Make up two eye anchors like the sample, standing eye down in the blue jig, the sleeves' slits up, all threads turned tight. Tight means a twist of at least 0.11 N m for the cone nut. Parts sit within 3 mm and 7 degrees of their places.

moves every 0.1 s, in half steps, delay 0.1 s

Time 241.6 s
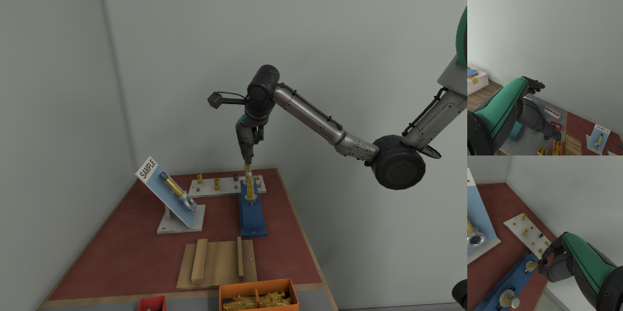C519 R504563424500600501474499597006t515533624i516562625m507545563r490542556l478542552e583560394 L533458285446560559578509562096t515512623i521394624m504394625r487393622l472396602e582487208

R500498500t494497500i506503500r500499502l501499502
Rt489502500i510498500m500500502r500500502
Rt488506500i511495500m500500502r500500502l501500502
R500500500t492507500i507493500
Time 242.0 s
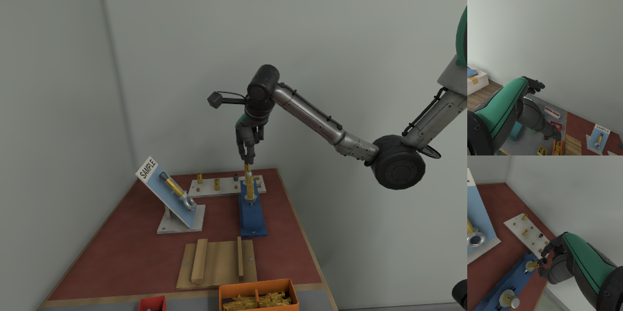C519 R504563424500600501474499597009t507530624i524564625m507545566r490541559l478541554e583560394 L533458285446560559578509562096t515512623i521394624m504394625r487393622l472396602e582487208

Rt499508499i501493499m500500502r500500501
Rt505509499i496491498r500500501
Rt508510499i495490498l500500501
Rt508505500i496494499
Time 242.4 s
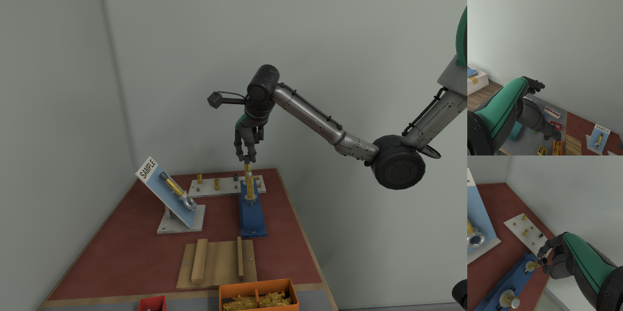C519 R504563424500600501475499597000t504538624i526556625m507545569r490541561l478541555e583560394 L533458285446560559578509562096t515512623i521394624m504394625r487393622l472396602e582487208

Rt509505499i497495498
Ri496495497
Rt509506498i496494497m500500501r500500501
Rt509506498i495494497
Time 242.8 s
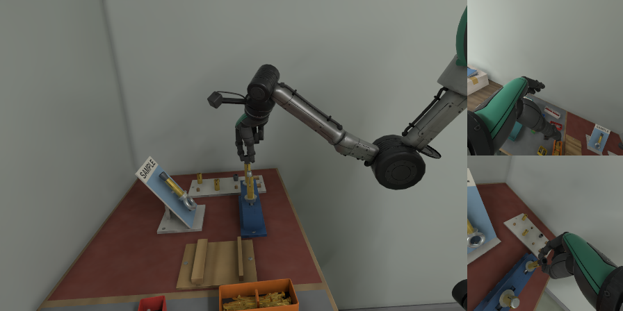C519 R504563424500600501474499597000t506537624i524558625m507545569r490541561l478541556e583560394 L533458285446560559578509562096t515512623i521394624m504394625r487393622l472396602e582487208

Rt510507497i495493497
Rt510508497
Rt509509497i497492497
Rt508510497
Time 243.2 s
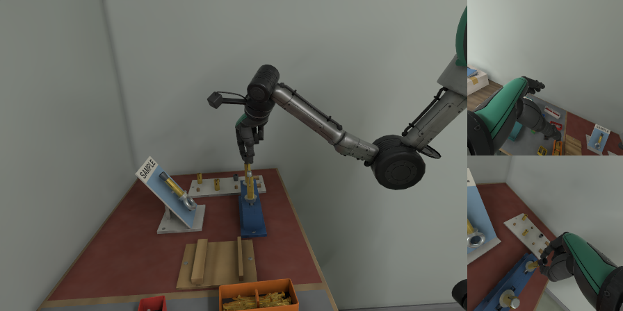C519 R504563424500600501474499597005t512533624i518560625m507545570r490541562l478541556e583560394 L533458285446560559578509562096t515512623i521394624m504394625r487393622l472396602e582487208

Rt504499500i498502500
Rt502496500i499504500
Rt501496500i500505500
Rt497497500i503503500
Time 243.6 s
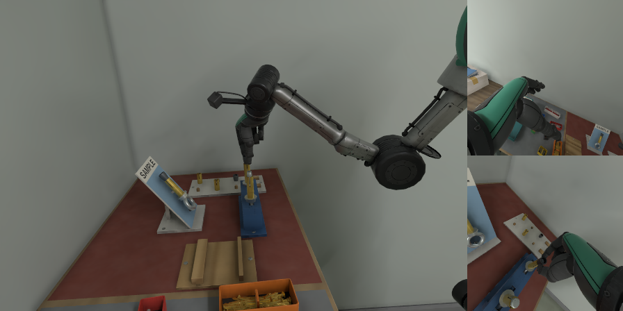C519 R504563424500600501474499597009t516530624i515563625m507545570r490541562l478541556e583560394 L533458285446560559578509562096t515512623i521394624m504394625r487393622l472396602e582487208

Rt490500500i508500500
Rt487504500i512496500
Rt488507500i511494500
Rt495508499i504493499
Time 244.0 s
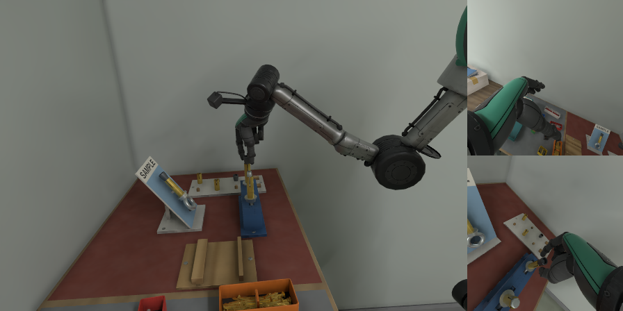C519 R504563424500600501474499597008t505531624i526563625m507545570r490541562l478541556e583560394 L533458285446560559578509562096t515512623i521394624m504394625r487393622l472396602e582487208

Rt503509499i498491498
Rt508510499i495490498
Rt509506500i496493499
hold
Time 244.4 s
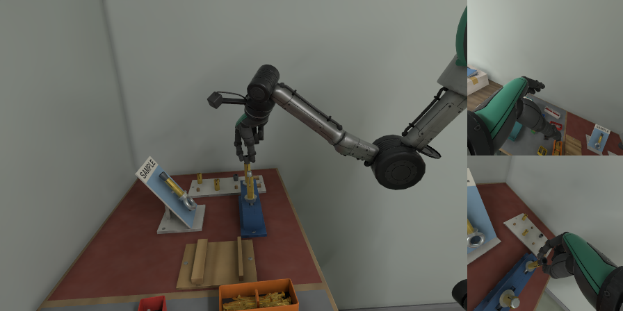C519 R504563424500600501475499597000t504538624i526556625m507545570r490541562l478541556e583560394 L533458285446560559578509562096t515512623i521394624m504394625r487393622l472396602e582487208

Ri496494498
Rt507505499
Rt508506498i497494497
Rt508506498i497494497
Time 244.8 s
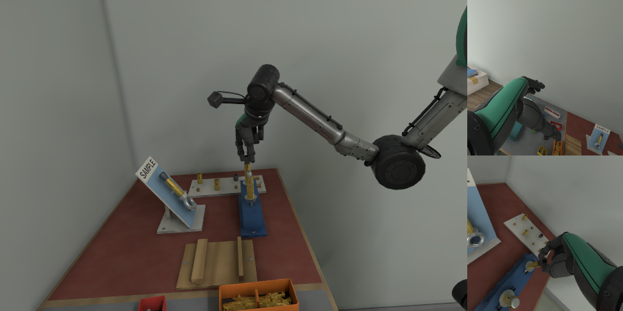C519 R504563424500600501474499597000t505537624i524557626m507545570r490541562l478541556e583560394 L533458285446560559578509562096t515512623i521394624m504394625r487393622l472396602e582487208

hold
Rt508507498
hold
Rt501500500i499501500
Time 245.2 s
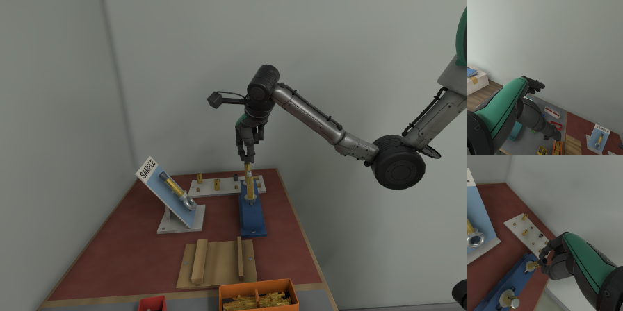C519 R504563424500600501474499597001t507535624i522558625m507545570r490541562l478541556e583560394 L533458285446560559578509562096t515512623i521394624m504394625r487393622l472396602e582487208

Rt500497500i501503500
Rt498496500i502505500
Ri503503500
R500500500t497500500i504501500
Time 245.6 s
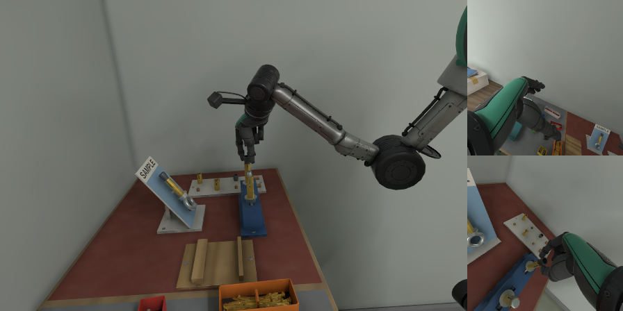C519 R504563424500600501474499597007t506532624i524562625m507545570r490541562l478541556e583560394 L533458285446560559578509562096t515512623i521394624m504394625r487393622l472396602e582487208

Rt496502500i504498500
Rt495504500i504496500
Rt498504500i502496500
Rt503506500i498494499
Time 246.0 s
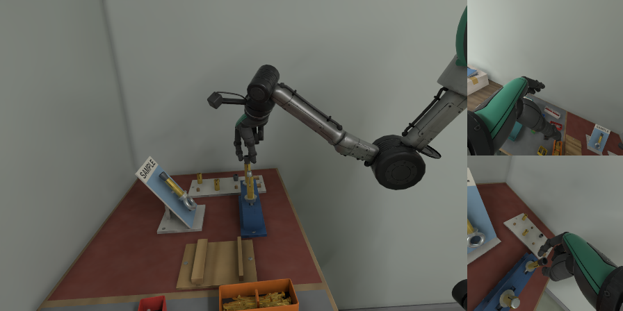C519 R504563424500600501475499597004t501534624i529560626m507545570r490541562l478541556e583560393 L533458285446560559578509562096t515512623i521394624m504394625r487393622l472396602e582487208

Rt507509499i495491498
Rt508510498i494490497
Rt508505499i496494498
hold
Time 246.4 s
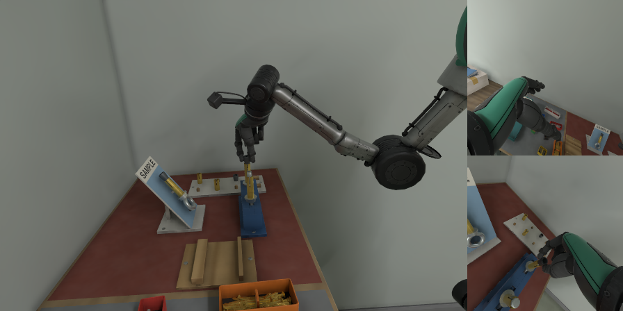C519 R504563424500600501474499597000t504539624i525556625m507545570r490541562l478541556e583560393 L533458285446560559578509562096t515512623i521394624m504394625r487393622l472396602e582487208

hold
Ri498495498
hold
hold
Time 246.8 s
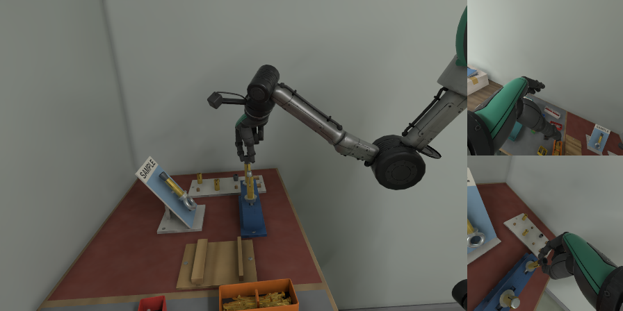C519 R504563424500600501474499597000t505537624i525557625m507545570r490541562l478541556e583560393 L533458285446560559578509562096t515512623i521394624m504394625r487393622l472396602e582487208

Rt507506499
hold
hold
Rt504507499
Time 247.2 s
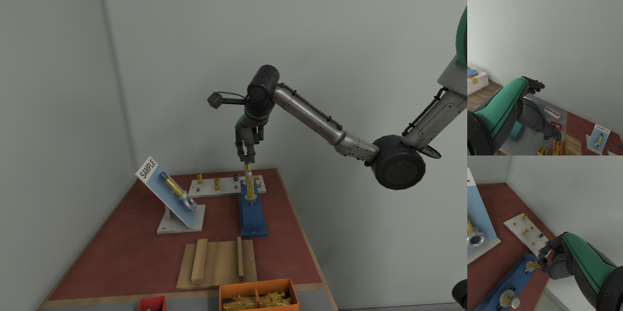C519 R504563424500600501474499597000t505537624i525557625m507545570r490541562l478541556e583560393 L533458285446560559578509562096t515512623i521394624m504394625r487393622l472396602e582487208

Rt500502500i502499499
Rt497498500i504503500
Rt498496500i503504500
Rt502494500i498506500
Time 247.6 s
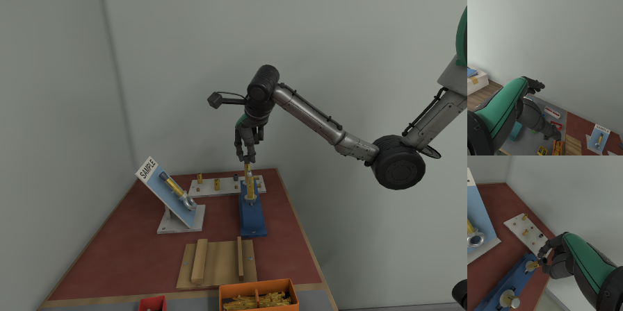C519 R504563424500600501474499597002t503535624i528559625m507545570r490541562l478541556e583560393 L533458285446560559578509562096t515512623i521394624m504394625r487393622l472396602e582487208

Rt507494500i492506500
Rt511495500i489505500
Rt499500500i501500500
Rt501500500i499500500m500499502r500500501
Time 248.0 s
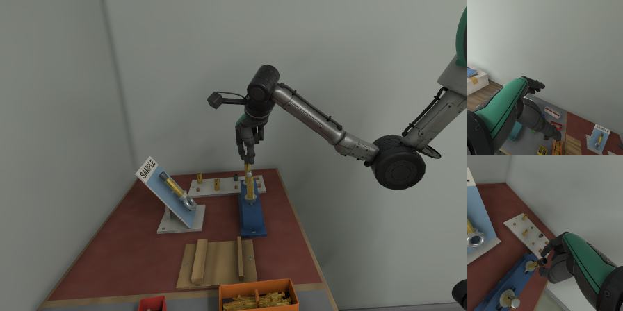C519 R504563424500600501475499597011t511530624i520565625m507545570r490541562l478541556e583560393 L533458285446560559578509562096t515512623i521394624m504394625r487393622l472396602e582487208

Rt504498500i496501500m499499504r500499503l501498503
Rm499499504r500499503l500499502
R500498500500498500500t504496500i496503500r500499503
R500498500500494500500l500500501
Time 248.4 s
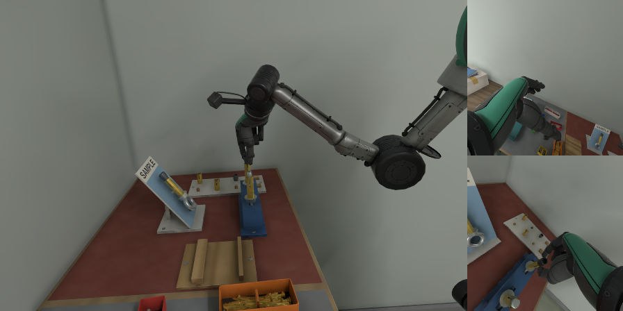C519 R504563424500600501474499597013t514527624i516566625m506544574r490540565l478540558e583560394 L533458285446560559578509562096t515512623i521394624m504394625r487393622l472396602e582487208

R501496502500490500500
R501496502500482500500
R501494502498480501500
R501494502498482501500l501499501
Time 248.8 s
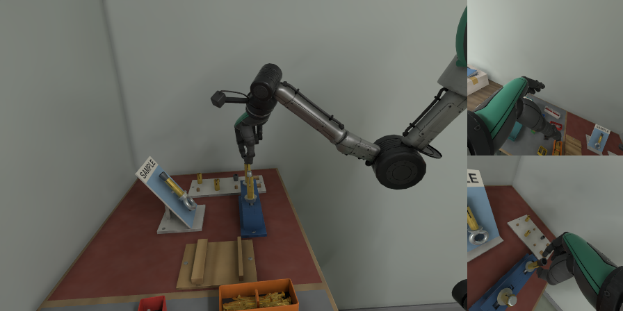C519 R504562424500600501464499593015t515526624i516568625m506544574r490540566l478540559e584561395 L533458285446560559578509562096t515512623i521394624m504394625r487393622l472396602e582487208

R501496502500488500500
hold
hold
R500498500
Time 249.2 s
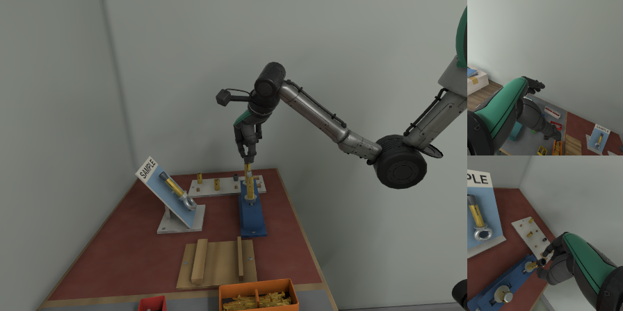C519 R504562424500600501459499591015t515526624i516568625m506544574r490540566l479539560e585561396 L533458285446560559578509562096t515512623i521394624m504394625r487393622l472396602e582487208

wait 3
Rt500504500i499496500
Ri500496500
Rt500504500i500495500
Rt500504500i500495500
Ri500495500
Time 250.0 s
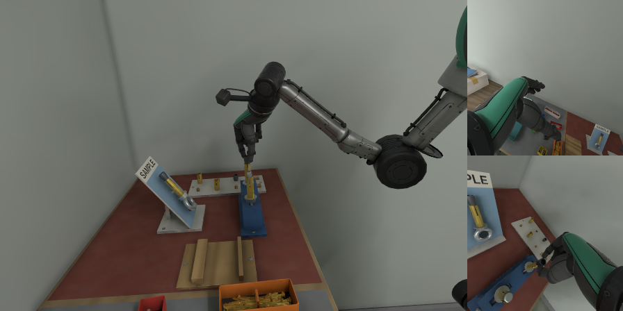C519 R504562424500600501459499591009t515530624i515563625m506544574r490540566l479539560e585561396 L533458285446560559578509562096t515512623i521394624m504394625r487393622l472396602e582487208

Rt500504500i500495500
Rt501502499i501497499
Rt501507498i501493498m500500498r500501498l500501498
Rt501512496i502489496m500500497r500500497l501500497
Rt501513496i502488496m500500497r500500497l501500497
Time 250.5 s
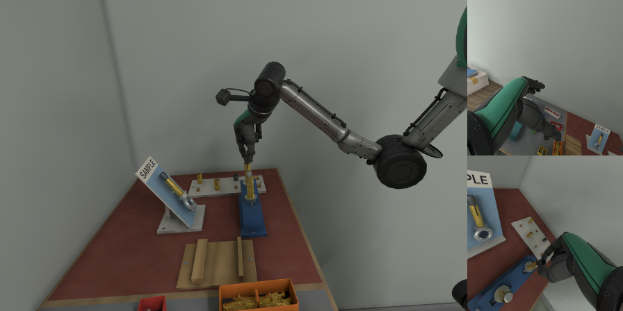C519 R504562424500600501459499591006t515531624i516560625m506544573r490540565l479539559e585561396 L533458285446560559578509562096t515512623i521394624m504394625r487393622l472396602e582487208

Rt502513496i502488496m500500497r500500497l501500497
Rm500500497r500500497
Rm500500497r500500497l500500498
Rm500500497r500500497l500500498
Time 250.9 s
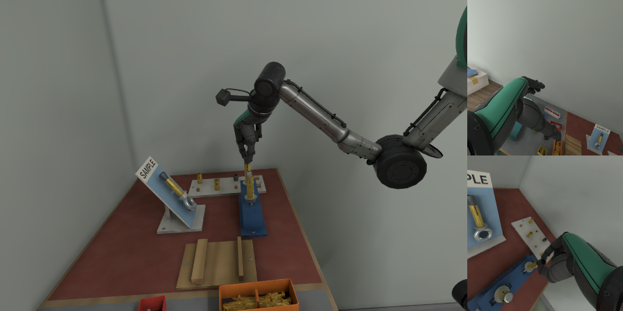C519 R504562424500600501459499591005t515532624i516560625m506544569r490540561l479539555e585561396 L533458285446560559578509562096t515512623i521394624m504394625r487393622l472396602e582487208

hold
Rm500500497r500501497l500501498
R500500500500504500500
R500500500500506500500m500500497l500501498
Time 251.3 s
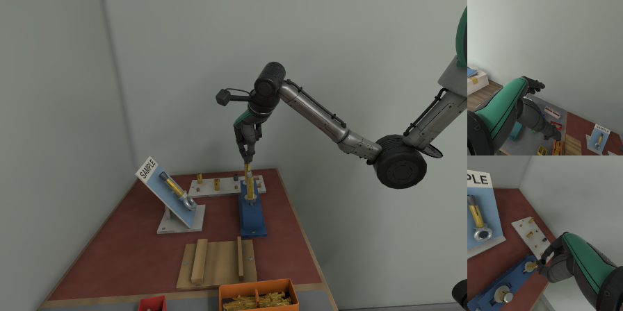C519 R504562424500600501460499592005t515532624i516560625m506545566r490541558l479540552e585561396 L533458285446560559578509562096t515512623i521394624m504394625r487393622l472396602e582487208

hold
R500500500500502500500m500501498r500501499l500501499
R500500500500500500500t502511497i501490496
Ri501490497r499501499
Rr499501499
Rr500502499
hold
Rr500501500
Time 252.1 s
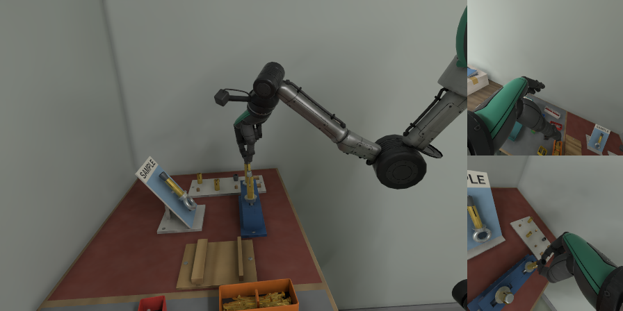C519 R504562424500600501461499592005t515532624i516560625m506545563r490543556l478541551e585561395 L533458285446560559578509562096t515512623i521394624m504394625r487393622l472396602e582487208

Rt503517495i503484494m500499500
Rt503521493i504480492
Ri503479492
Ri502479491
hold
Rt504521493
R500500500500502500500
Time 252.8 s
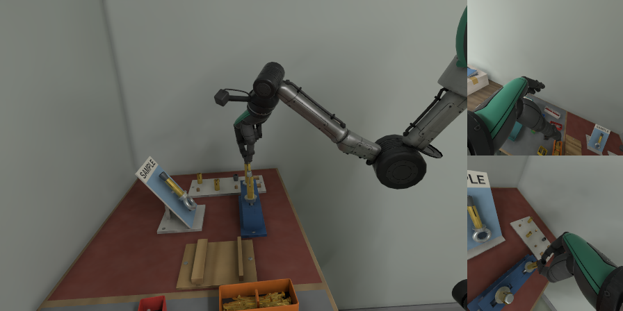C519 R504562424500600501461499592004t515532624i516559625m506545563r490543556l478541551e585561395 L533458285446560559578509562096t515512623i521394624m504394625r487393622l472396602e582487208

R500500500500504500500
R500500500500506500500
R500500500500508500500
R500500500500508500500
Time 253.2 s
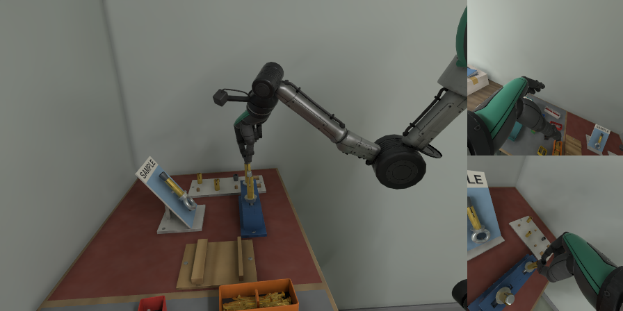C519 R504562424500600501465499594004t516532624i516559625m506545563r490543556l478541551e584561395 L533458285446560559578509562096t515512623i521394624m504394625r487393622l472396602e582487208

R500500500500508500500
R502498499500506500500
R502500501500506500500
R501500502500506500500
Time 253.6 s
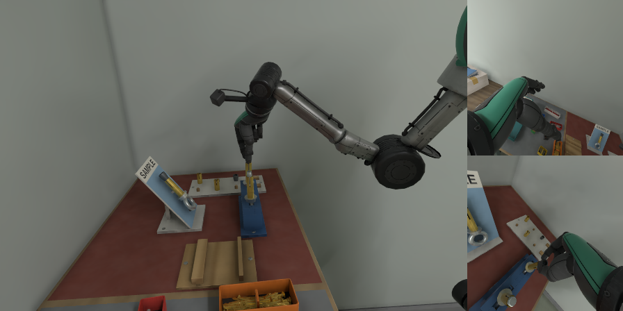C519 R504562424500600501469499595001t517534624i516557625m506545563r490543556l478541551e583560394 L533458285446560559578509562096t515512623i521394624m504394625r487393622l472396602e582487208

R500500500500508500500t501520492m500501500
R504500499500508500500t499516492i504482491
R504498499500508500500t500521489i505478488
R504498499500506500500t496494503i499508503m500498512r500497510l501498509
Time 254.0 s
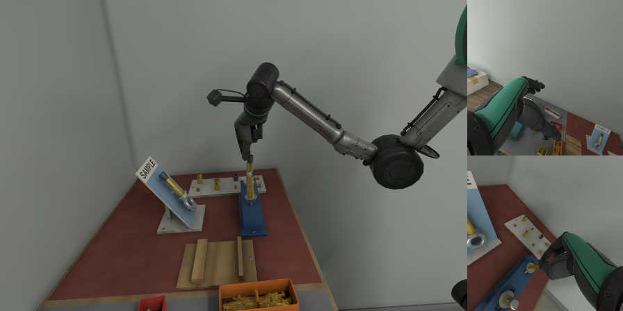C519 R503562424500600501474499597000t519543621i517552623m506545563r490543556l478541551e582560394 L533458285446560559578509562096t515512623i521394624m504394625r487393622l472396602e582487208

R504500499500506500500t496496503
R504500499500508500500t496498503
R502500501499508498500t496502501
R502500501499506498500t497504500i500498500
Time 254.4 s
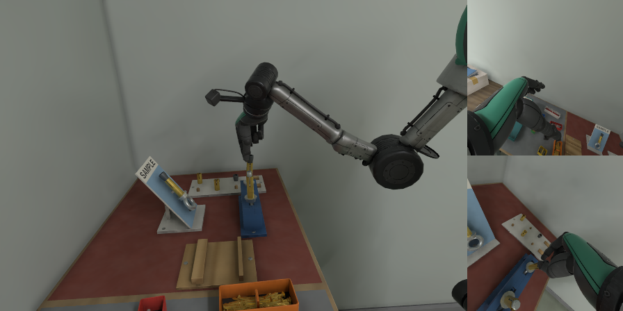C519 R504561424500600501479499598000t518540625i516559626m506543574r490540566l479539560e581559393 L533458285446560559578509562096t515512623i521394624m504394625r487393622l472396602e582487208

R502500501500506500500t499519492i503479492m500500498r500500499l500500498
R502500501500508500500t502534481i507464481m500500497r500500497
R502500501500508500500t504541472i510460472m500500497l501500497
R504500499500506500500t502535475i509462473m500500497r500500497
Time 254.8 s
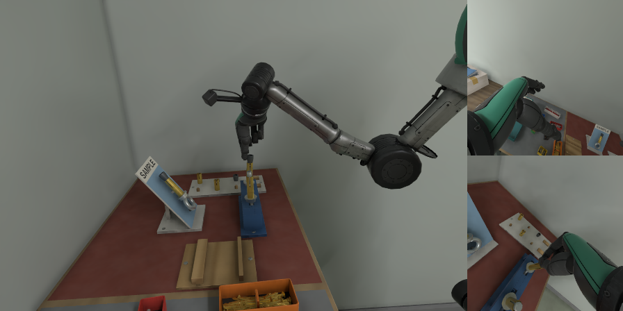C519 R503562425500600501484499599000t522550621i517553624m507543572r490540563l479539558e580559392 L533458286446560559578509562096t515512623i521394624m504394625r487393622l472396602e582487208

R504500499500506500500t500532477m500500497r500500497l501500498
R504500499500508500500t499531478i509463474m500500497r500500497l500500498
Rt491492504i500501501m500500504r500500504l500500503
R503498497500504500500i500501501
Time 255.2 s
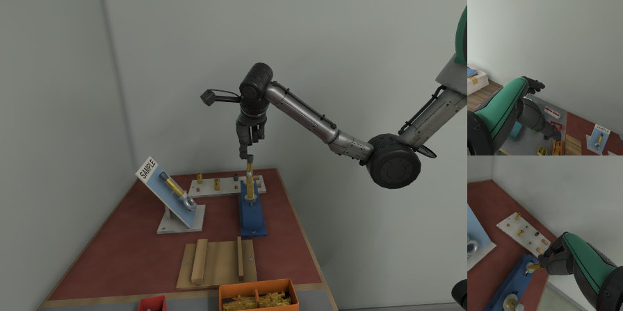C519 R504562425500600501488499599000t524550621i516554624m507543570r490540562l479539556e579559392 L533458285446560559578509562096t515512623i521394624m504394625r487393622l472396602e582487208

R504498499t493509496i503485494m500500503r500501503l500500502
Rt500530482i507467481m500500497r500501498l500500498
R502498499t503539473i509460471r500500497
Rt502536475m500500497r500500497l501500497
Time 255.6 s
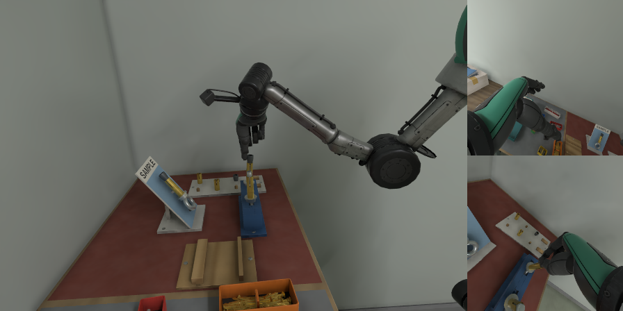C519 R503562424500600501489499599000t522550621i517553625m507543570r490541563l479539557e579559392 L533458285446560559578509562096t515512623i521394624m504394625r487393622l472396602e582487208

Ri509461472m500500497r500500497
Rm500500497r500500497l501501498
Rm500500497r500500497l500500498
Rm500500497r500501497l500500498
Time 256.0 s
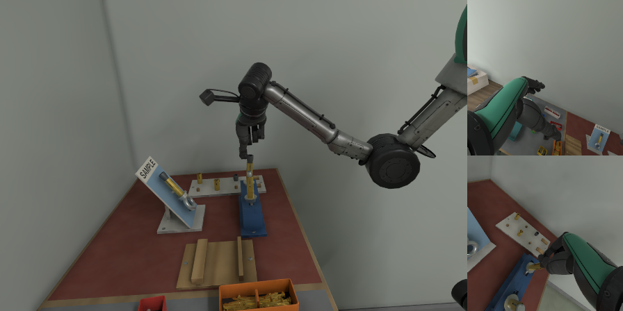C519 R503562425500600501489499599000t525552620i517553624m507543567r490540560l479540554e579558392 L533458286446560559578509562096t515512623i521394624m504394625r487393622l472396602e582487208

R502494499500498500500t496527482i508466478m500500497l500500498
R502490499500496500500t495519488i505473485m500500497r500501497l500501498
R504482499500494500500t494511493i503481491m500500497l500501498
R503476497500492500500t493504496i501489496m500500497r499501497l500501498
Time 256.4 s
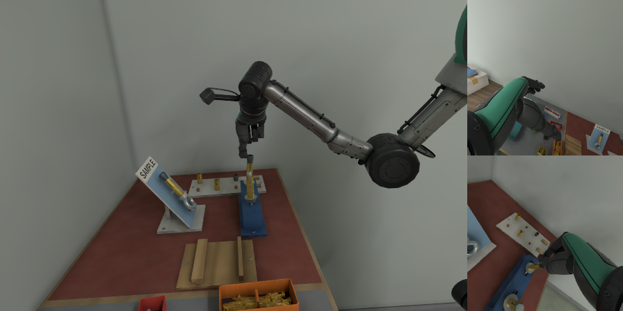C519 R504560424500600501487499599000t526551621i517553624m507544563r491541556l479541551e579558392 L533458285446560559578509562096t515512623i521394624m504394625r487393622l472396602e582487208

R502474499500490500500t492496500i498498500m500501497l500501498
R500474500500490500500t492494501i498501501m500502499r499501499l500501499e493496496
R500480500m500501502r500501502l500500502e492498486
R499486498498496501500m500500505r500500503l501499503e492500484
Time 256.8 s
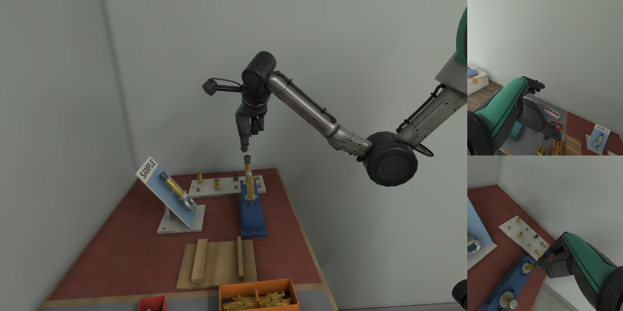C519 R504555424500600501481499598000t520544622i516555626m507545562r490542555l478542550e577557391 L533457285446560559578509562096t515512623i521394624m504394625r487393622l472396602e583487208

R500494500m500499505r500499504l501499503e497500490
R500498500500498500500t501513494i502484493m500499504r500499503l501499503e499500496
Rt503529484i505469482l500500501
R500500500t505535477i507465475m500501498r500501498l500501499
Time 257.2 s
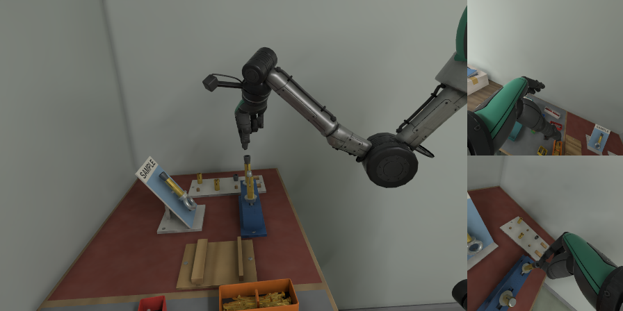C519 R504554424500600500480499598000t519546621i516553625m507544567r490541559l479540554e577557390 L533458285446560559578509562096t515512623i521394624m504394625r487393622l472396602e583487208

Rt503528482i505470481m500500498r500500498l500500498
Rt500516489i502479488m500500499r500500499l500499500
Rt497493499i498499499m500499505r500500502l501499504
Rt496475502i496515503m499499508r500499507
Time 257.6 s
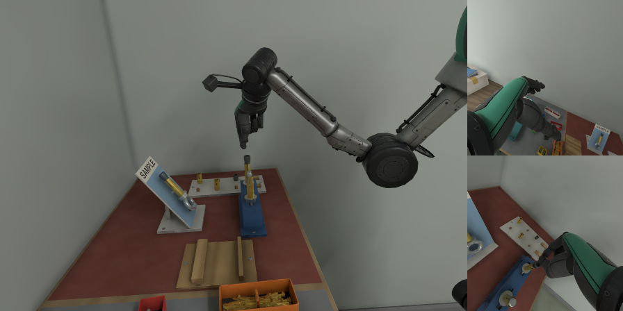C519 R504554424500600501480499598000t521547619i519554625m507544567r490542558l478540554e577557390 L533458285446560559578509562096t515512623i521394624m504394625r487393622l472396602e583487208

Rt496473503i495519504m499499507
Rt497481503i496517503m500500504r500500504l500500502
Rt498493502r500500502l500500502
Rt499500501
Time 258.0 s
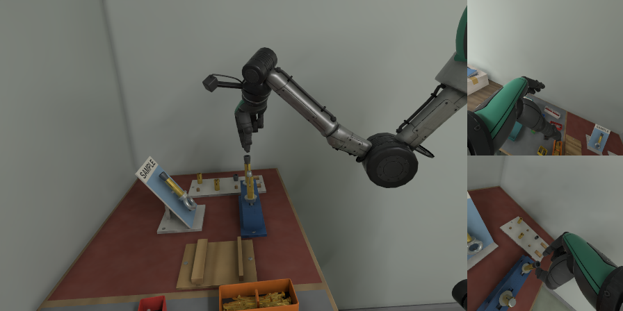C519 R504554424500600501480499598021t517522622i513573629m506543574r490541565l479540558e577557390 L533458285446560559578509562096t515512623i521394624m504394625r487393622l472396602e583487208

Rt499502501r500499501l500500501
Ri499500500l500499501
Rt499502501
Ri499500500
Ri499502500
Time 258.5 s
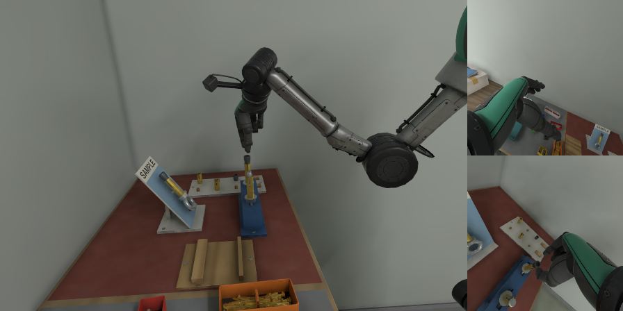C519 R504554424500600501480499598019t516524624i513574629m507543574r490540566l478539559e577557390 L533458285446560559578509562096t515512623i521394624m504394625r487393622l472396602e583487208

hold
Rt500501500
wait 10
R500500500500490500500
R502500499500478500500
R502502501500462500500
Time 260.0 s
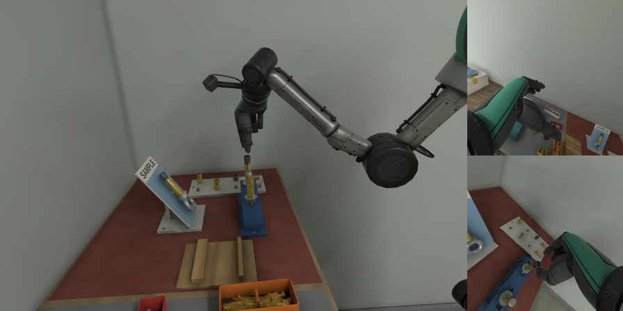C519 R504554424500600501476499597019t516525624i513575629m507543574r490540566l478539559e578558391 L533458285446560559578509562096t515512623i521394624m504394625r487393622l472396602e583487208

R504502501500452500500
R502502501500456500500
R502500499501468502500
R500500500501484502500
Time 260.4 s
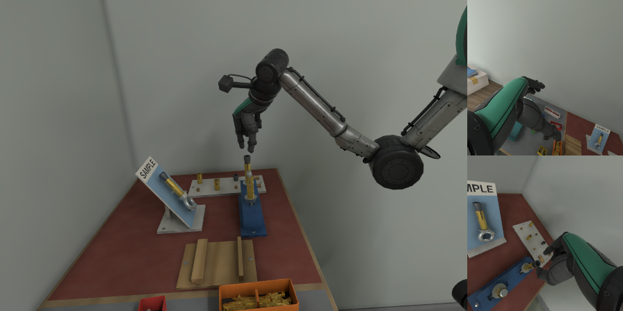C519 R504555424500600501449499586019t516525624i513575629m507543574r490540566l478539559e583560393 L534458285446560559578509562096t515512623i521394624m504394625r487393622l472396602e583487208

hold
hold
hold
hold
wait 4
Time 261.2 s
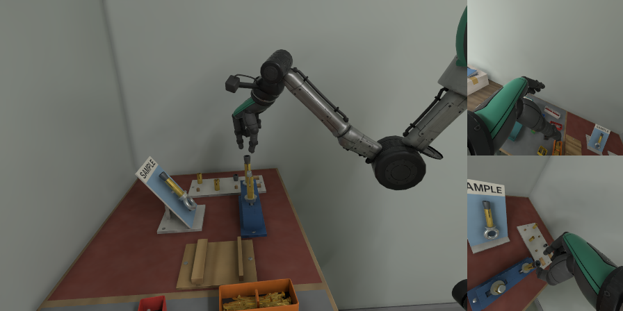C519 R504555424499600501445499583019t516525624i513575629m507543574r490540566l478539559e583561394 L533458285446560559578509562096t515512623i521394624m504394625r487393622l472396602e583487208

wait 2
R500502500
R500506500
R500514500
R500520500
R500524500
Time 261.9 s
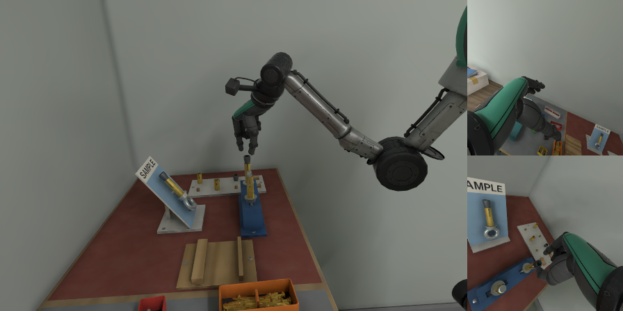C519 R504558424499600501445499583019t516525624i513575629m507543574r490540566l478539559e585561393 L533458285446560559578509562096t515512623i521394624m504394625r487393622l472396602e583487208

R500522500
R500518500
R500512500
hold
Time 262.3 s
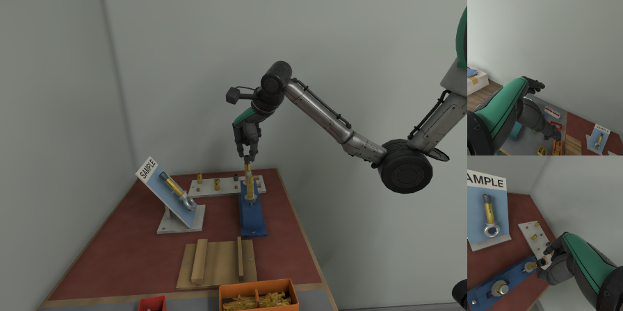C519 R504561424499600501445499583019t516525624i513575629m507543574r490540566l478539559e587563392 L533458285446560559578509562096t515512623i521394624m504394625r487393622l472396602e583487208

hold
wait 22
Rt499502500i501482498
Ri501481498
Rt499502501i501484498
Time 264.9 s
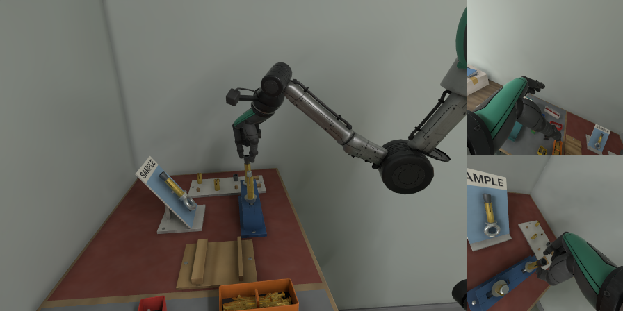C519 R504562424499600501445499583013t515526624i514566628m507543574r490540566l478539559e587563392 L533458285446560559578509562096t515512623i521394624m504394625r487393622l472396602e583487208

Rt500502501
Rt500503500i500496499
Ri501493498
Rt501507498i502488497m500500498r500501498l501501499
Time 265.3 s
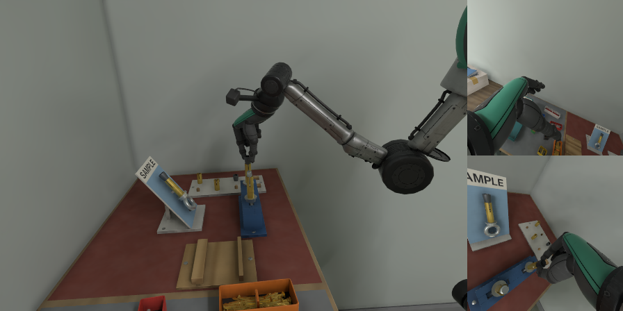C519 R504562424499600501445499583008t515527625i516557627m507543574r490540566l478539559e587563392 L533458285446560559578509562096t515512623i521394624m504394625r487393622l472396602e583487208

Rt501512496i502483494m500500497r500500497l501501497
Rt501514496m500500497r500500497
Rt502515496i503484494m500500497r500500497l500500498
R502498499t502514497m500500497r500500497l500500498
